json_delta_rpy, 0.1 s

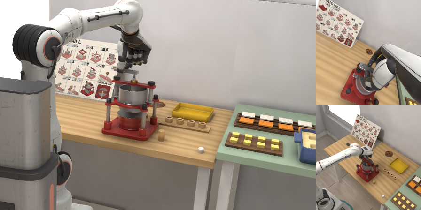R 572 -99 234, 8 14 -99, 98 -17 6, 8, tips 24 45 154, 25 85 157, 9 64 89, -15 61 79, -31 60 73. Base. Camera -944 -441 596, 95 13 -30, 16 -98 8

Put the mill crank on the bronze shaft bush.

{"arm": {"position": {"x": -0.1, "y": 0.0, "z": -2.2}, "grip": 0.00}}
